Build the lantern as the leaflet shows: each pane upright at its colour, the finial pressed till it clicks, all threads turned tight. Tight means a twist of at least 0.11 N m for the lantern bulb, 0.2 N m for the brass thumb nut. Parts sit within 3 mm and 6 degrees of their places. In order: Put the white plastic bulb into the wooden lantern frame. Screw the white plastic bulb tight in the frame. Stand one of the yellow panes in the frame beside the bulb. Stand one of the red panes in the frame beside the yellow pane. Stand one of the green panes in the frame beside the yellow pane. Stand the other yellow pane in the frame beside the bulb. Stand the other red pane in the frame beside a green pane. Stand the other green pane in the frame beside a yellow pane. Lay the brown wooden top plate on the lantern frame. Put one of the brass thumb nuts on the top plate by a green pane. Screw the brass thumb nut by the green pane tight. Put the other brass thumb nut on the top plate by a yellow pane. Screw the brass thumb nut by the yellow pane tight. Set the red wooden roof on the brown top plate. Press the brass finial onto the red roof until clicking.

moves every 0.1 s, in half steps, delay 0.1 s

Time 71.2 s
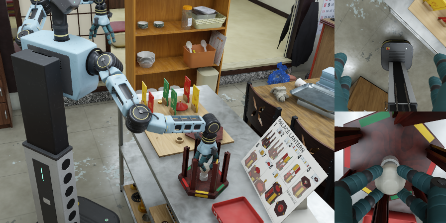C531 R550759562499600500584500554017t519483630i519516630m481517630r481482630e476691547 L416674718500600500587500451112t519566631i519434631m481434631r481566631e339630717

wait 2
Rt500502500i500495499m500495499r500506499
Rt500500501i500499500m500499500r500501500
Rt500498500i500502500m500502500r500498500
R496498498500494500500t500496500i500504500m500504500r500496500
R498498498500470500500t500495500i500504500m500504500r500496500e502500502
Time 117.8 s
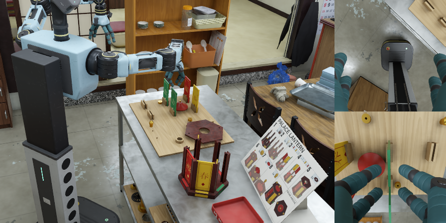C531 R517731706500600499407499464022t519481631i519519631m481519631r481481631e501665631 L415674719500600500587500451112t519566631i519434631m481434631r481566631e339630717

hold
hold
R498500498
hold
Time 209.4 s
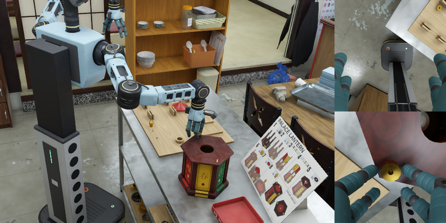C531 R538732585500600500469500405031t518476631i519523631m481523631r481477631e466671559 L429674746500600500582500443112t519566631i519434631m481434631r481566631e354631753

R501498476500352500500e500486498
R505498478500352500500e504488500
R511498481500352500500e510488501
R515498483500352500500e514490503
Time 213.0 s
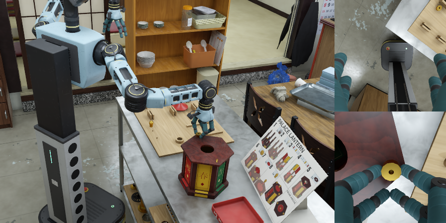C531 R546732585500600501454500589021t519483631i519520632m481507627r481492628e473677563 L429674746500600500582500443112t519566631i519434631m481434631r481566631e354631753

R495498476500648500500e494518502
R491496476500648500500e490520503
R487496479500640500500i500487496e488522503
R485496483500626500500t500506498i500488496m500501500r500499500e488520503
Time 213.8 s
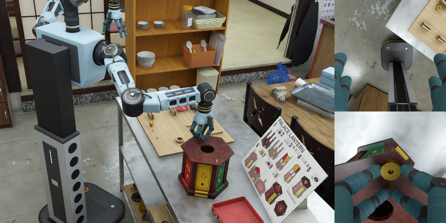C531 R544732580500600500583500556021t519482631i519519631m481508628r481490628e469683564 L429674746500600500582500443112t519566631i519434631m481434631r481566631e354631753

Rt500511497i500481493m500493497r500508497
Rt500511496i500480492m500492496
Rt500508497i500485495m500496498r500504498
Rt500503499i500495499m500499500r500499500
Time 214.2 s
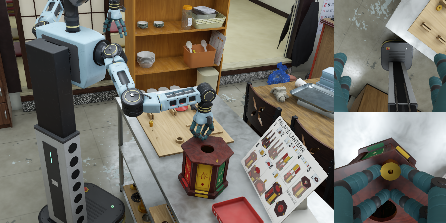C531 R544732579500600500585500553020t519483631i519519631m481506627r481493627e469684564 L429674746500600500582500443112t519566631i519434631m481434631r481566631e354631753

R498496498500498500500t500499500i500501500m500503501r500497501
Rt500496500i500503500m500505501r500495501
R498498500500492500500t500495500i500505500m500507501r500494501
R502498504500466500500t500494500i500505499m500512502r500490502
R504498508500434500500t500497500i500503499m500511502r500490502e510488499
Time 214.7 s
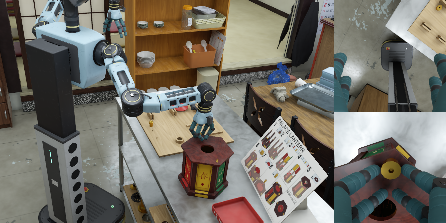C531 R544732579500600500583500556029t519478631i519523632m481511628r481488628e469683564 L429674746500600500582500443112t519566631i519434631m481434631r481566631e354631753

R509498512500400500500t500499500i500500499m500510502r500491502e514486501
R509498518500374500500e516482501
R507498520500360500500t500501500m500504501e514478499
R503498522500354500500r500498501e510478497
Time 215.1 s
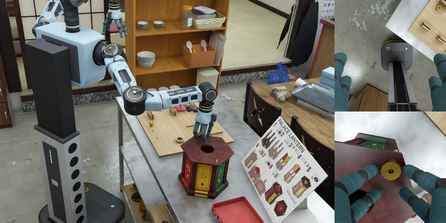C531 R546732581500600500539500592032t519476631i519524631m481522630r481478631e471681564 L429674746500600500582500443112t519566631i519434631m481434631r481566631e354631753

R497498522500352500500e508482498
R493498524500350500500e504486498
R487498523500350500500e500484496
R483498519500350500500e496484494
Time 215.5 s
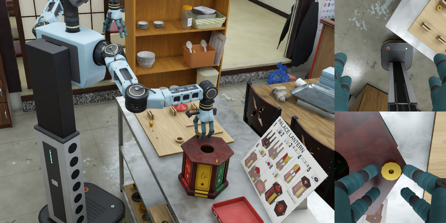C531 R546732585500600500456500590031t519477631i519524631m481523631r481477631e473678564 L429674746500600500582500443112t519566631i519434631m481434631r481566631e354631753

R481498515500352500500e492486492
R477498511500352500500e489484491
R476498507500352500500e485490491
R474498501500350500500e481488489
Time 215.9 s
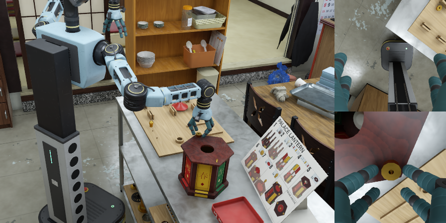C531 R543732588500600500403500526031t519477631i519524631m481523631r481477631e472675562 L429674746500600500582500443112t519566631i519434631m481434631r481566631e354631753

R474498497500350500500e481486489
R473498491500350500500e481484489
R477498487500352500500e483486491
R481498483500352500500e483486491
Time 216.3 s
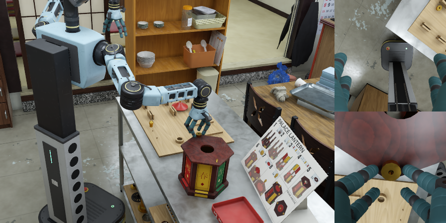C531 R540732587500600500418500443031t519477631i519524631m481523631r481477631e469673561 L429674746500600500582500443112t519566631i519434631m481434631r481566631e354631753

R485498481500352500500e486488493
R489500479500350500500e486486493
R493498476500350500500e490486495
R499498476500350500500e496484496
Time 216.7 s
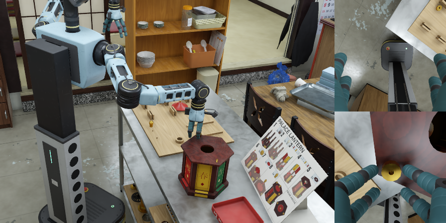C531 R538732584500600500489500401031t519477631i519524631m481523631r481477631e466671559 L429674746500600500582500443112t519566631i519434631m481434631r481566631e354631753

R503498476500352500500e500488498
R509498479500350500500e504490500
R513498481500350500500e514490503
R515498485500354500500e512492503
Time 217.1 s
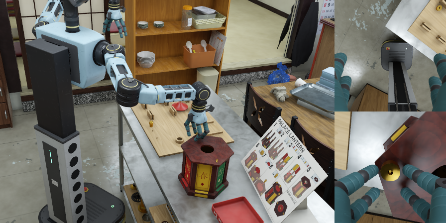C531 R539732580500600500568500427031t519477631i519524631m481523631r481477631e465669559 L429674746500600500582500443112t519566631i519434631m481434631r481566631e354631753

R516498491498368500500e516492505
R514498495500388498500t500505500i500496501m500496501r500506500e516496505
R508498498500426498500
Rt500505500i500496500m500495500r500506500
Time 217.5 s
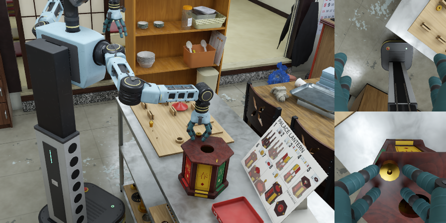C531 R542732579500600500600500491028t519479631i519523631m481522631r481479631e468667559 L429674746500600500582500443112t519566631i519434631m481434631r481566631e354631753

R500498498500486500500t500499500i500495500m500495500
Rt500503499i500496499m500496499r500504499
Rt500508497i500489496m500490496r500510496
R496500500500506500500t500513495i500483493m500484493r500517493
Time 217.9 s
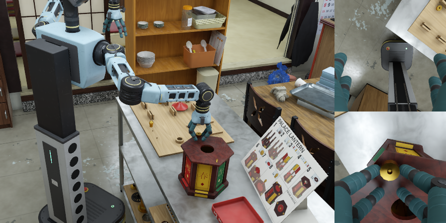C531 R542732579500600500600500502023t519480631i519519631m481516631r481484631e468667560 L429674746500600500582500443112t519566631i519434631m481434631r481566631e354631753

R492498500500534500500t500514495i500482493m500484493r500516493
R486498501500566500500t500514495i500482493m500488495r500512495e490500497
R482498505500600500500m500492497e488508497
R480498509500626500500e488510497
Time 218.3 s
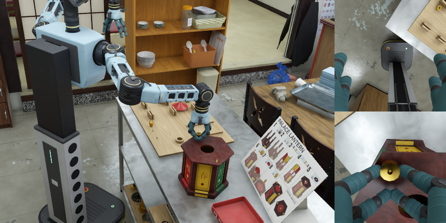C531 R541732579500600500598500479020t519482630i519518631m481506627r481495627e468667559 L429674746500600500582500443112t519566631i519434631m481434631r481566631e354631753

R481498513500640500500e486512497
R481498517500646500500e492510498
R485498521500648500500e496510500
R491498523500650500500e500512502
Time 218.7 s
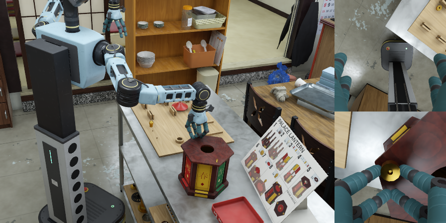C531 R538732581500600500554500416020t519482630i519518631m481506627r481495627e466669559 L429674746500600500582500443112t519566631i519434631m481434631r481566631e354631753

R495498524500650500500e504514504
R501498524500650500500e510512505
R505498524500650500500e514514507
R511498521500648498500e514512507
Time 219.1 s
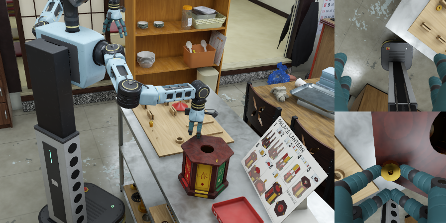C531 R538732585499600500471499404020t519483630i519519631m481506627r481495627e466671559 L429674746500600500582500443112t519566631i519434631m481434631r481566631e354631753

R515498517500648498500e517514509
R517496513502648498500e521514511
R521496509502650500500t500511496m500493496r500507496e521514511
R522496505502650500500e521512511
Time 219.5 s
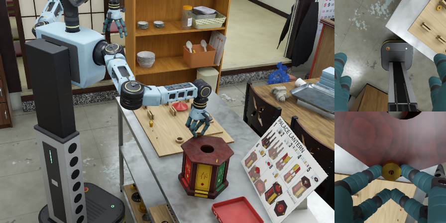C531 R540732588499600500409500459020t519483630i519519631m481506627r481495627e469673561 L429674746500600500582500443112t519566631i519434631m481434631r481566631e354631753

R522498499500650500500e519512511
R522498495500648500500t500510497m500494497r500506497e517512511
R519496489500648500500e515510509
R517496485500648498500t500511496i500479491m500493496r500507496e508514508
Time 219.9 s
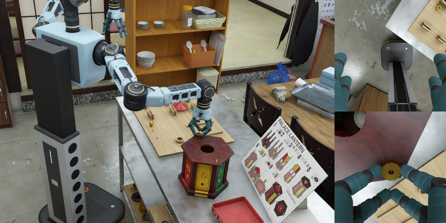C531 R544732588499600501409499542020t519483630i519519631m481506627r481495627e472675563 L429674746500600500582500443112t519566631i519434631m481434631r481566631e354631753

R513498481500650498500i500480492m500493497e508516508
R509498477498650500500i500481492m500494497r500506497e502516506
R503498476500650500500e500514504
R499496476500650500500t500510497i500482493e494516502
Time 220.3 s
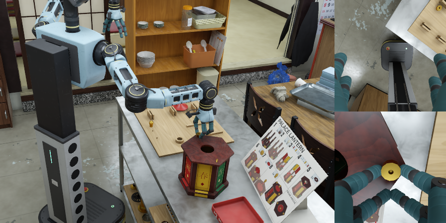C531 R547732585500600501473499596020t519483631i519519631m481506627r481495627e473678564 L429674746500600500582500443112t519566631i519434631m481434631r481566631e354631753

R493496476500648500500e492518502
R489496477500646500500e488522503
R487498481500632500500m500495498r500505498e488522503
R485498485500612500500
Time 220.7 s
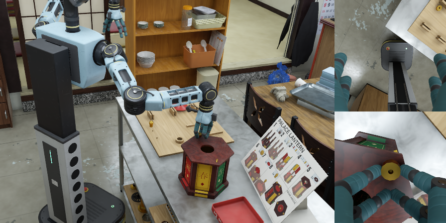C531 R546732581500600500554500584020t519483631i519519631m481506627r481494627e471681564 L429674746500600500582500443112t519566631i519434631m481434631r481566631e354631753

R487496491500574500500t500509497i500484494m500496499r500504499
R492496494500540500500m500497499r500503499
Rt500508497i500485495
Ri500486495m500498499r500502499
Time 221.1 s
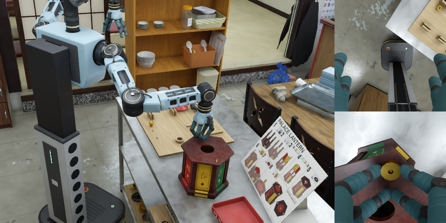C531 R545732580500600500584500555020t519483631i519519631m481507628r481494628e470683564 L429674746500600500582500443112t519566631i519434631m481434631r481566631e354631753

Rt500507497i500487495m500499499r500501499
Rt500507498i500488496
R498498498500498500500t500504499i500494498m500499500r500501500
Rt500500501i500499500m500499500r500501500
Rt500498500i500502500m500502500r500498500
R498498498500498500500t500496500i500504500m500504500r500496500
R500498500500480500500t500494499i500506499m500510501r500489501
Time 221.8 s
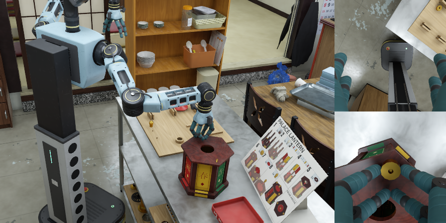C531 R545732580500600500584500554024t519481631i519521631m481508628r481493628e470683564 L429674746500600500582500443112t519566631i519434631m481434631r481566631e354631753

R502498504500452500500t500496500i500505500m500511503r500488503
R507498510500416500500t500499500i500501500m500511503r500489503e512488501
R509498516500386500500r500492502e514486501
R509498520500366500500i500498500m500505501e514484501
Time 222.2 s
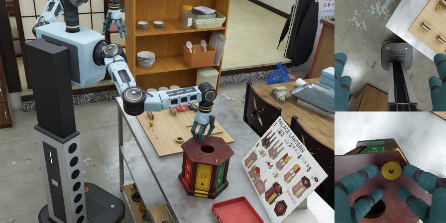C531 R546732580500600500564500577033t519476631i519525631m481519630r481481630e471681564 L429674746500600500582500443112t519566631i519434631m481434631r481566631e354631753

R505498522500356500500e514480499
R499498522500352500500r500498500e508480498
R495498522500350500500e506482498
R489498523500350500500e500484496
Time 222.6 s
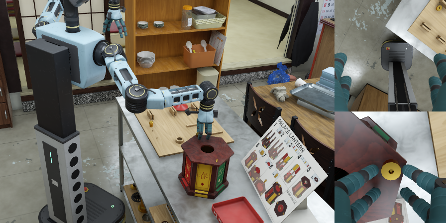C531 R547732584500600500487500599031t519477631i519524631m481523631r481477631e473678564 L429674746500600500582500443112t519566631i519434631m481434631r481566631e354631753

R485498521500350500500e500486496
R481498517500352500500e496486494
R479498513500352500500e490488493
R476498507500352500500e487486491
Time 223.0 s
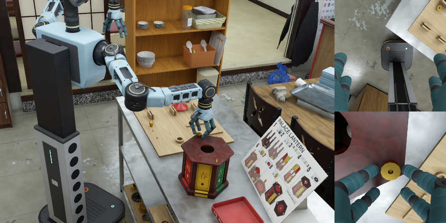C531 R545732587500600500416500554030t519477631i519524631m481523631r481477631e473676563 L429674746500600500582500443112t519566631i519434631m481434631r481566631e354631753

R474498503500350500500e481488489
R474498499500350500500e485488491
R474498495500350500500e479488489
R475498489500352500500e479486489
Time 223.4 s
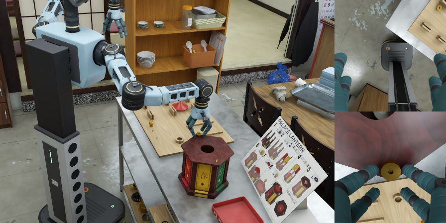C531 R541732588500600500404500472030t519477631i519524631m481523631r481477631e470674561 L429674746500600500582500443112t519566631i519434631m481434631r481566631e354631753

R479498485500352500500e483486491
R483498481500352500500e488486493
R487498479500350500500e488484493
R491498476500350500500e490488495
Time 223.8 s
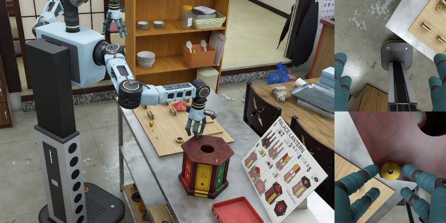C531 R538732586500600500458500409030t519477631i519524631m481523631r481477631e467672560 L429674746500600500582500443112t519566631i519434631m481434631r481566631e354631753

R495498476500350500500e494490496
R501498476500352500500e500488498
R505498478500352500500e504490500
R511498479500350500500e510486501
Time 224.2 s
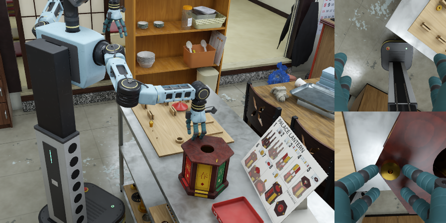C531 R538732582500600500542500409030t519477631i519524631m481523631r481477631e465669559 L429674746500600500582500443112t519566631i519434631m481434631r481566631e354631753

R515498483500350500500e512492503
R515498489500358500500e518490505
R514498493500376500500e516494505
R512500495500406498500t500505500i500495500m500495500r500504500
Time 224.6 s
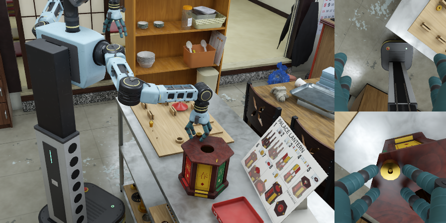C531 R541732579500600500595500470030t519477631i519524631m481523631r481477631e467668559 L429674746500600500582500443112t519566631i519434631m481434631r481566631e354631753

R506498498500446498500
Rt500505500r500504500
Rt500501500i500498500m500496500r500504500
Rt500503499i500496499m500497499r500503499
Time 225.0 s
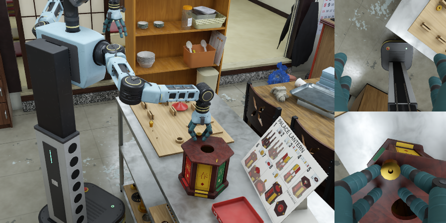C531 R542732579500600500600500502024t519481631i519521631m481518631r481480631e468667560 L429674746500600500582500443112t519566631i519434631m481434631r481566631e354631753

Rt500508497i500488496m500490496r500510496
R494498500500518500500t500512495i500481492m500484493r500516493
R490498501500548500500t500513495i500480492m500484493r500516494
R484498503500584500500t500513495i500480492e488508497
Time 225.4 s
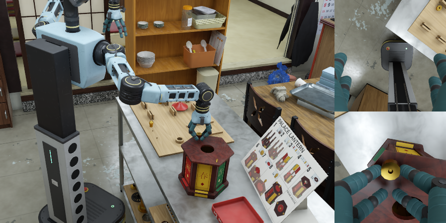C531 R542732579500600500600500497020t519482630i519519631m481507627r481492627e468667560 L429674746500600500582500443112t519566631i519434631m481434631r481566631e354631753

R480498507500614500500m500494498r500506498e488510497
R479498511500634500500e486514497
R479498515500644500500e492510498
R483498519500648500500e492508498
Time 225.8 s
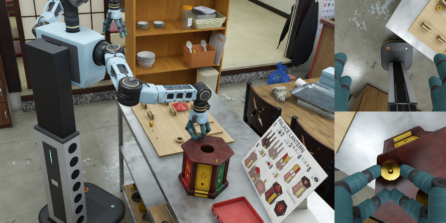C531 R539732580500600499578500437020t519483630i519519631m481506627r481493627e466668559 L429674746500600500582500443112t519566631i519434631m481434631r481566631e354631753

R487498521500650500500e496510500
R493496522502650500500e500512502
R497496524502650500500e504514504
R503498522500648500500e510512505
